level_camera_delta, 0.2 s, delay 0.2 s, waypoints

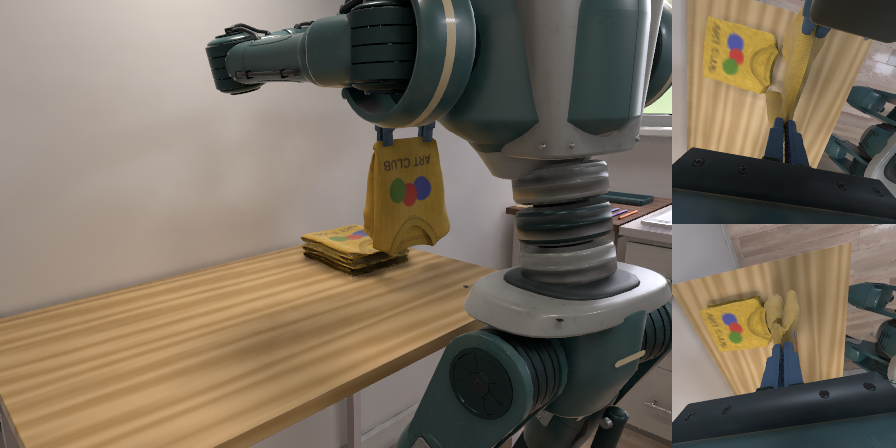R 185 83 1121, -8 100 -4, 68 3 -73, 3. L 94 82 1044, 2 100 9, 68 5 -73, 5. Base. Camera 1186, -1 23 97, 100 2 0

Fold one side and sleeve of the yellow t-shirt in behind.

R500500499500500500501 L499500500500500500501 B500493484
